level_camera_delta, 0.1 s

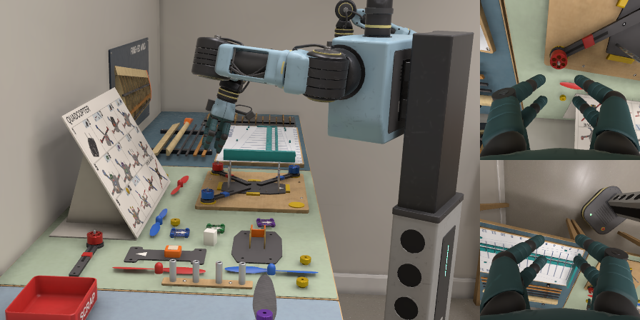R 330 255 1993, 0 100 0, 19 0 -98, 42, tips 19 -29 131, 19 29 131, -19 29 131, -19 -29 131. L -72 410 1724, -29 96 -6, 14 -2 -99, 40, tips 18 28 131, 19 -28 131, -19 -28 131, -19 28 131. Base. Camera 509, 1 26 97, 100 -2 0

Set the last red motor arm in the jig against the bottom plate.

R501500501500500500501t500499501i500500500m500500500r500500500 L501500501t500500500i500500500m500500500r500500500 B501505501
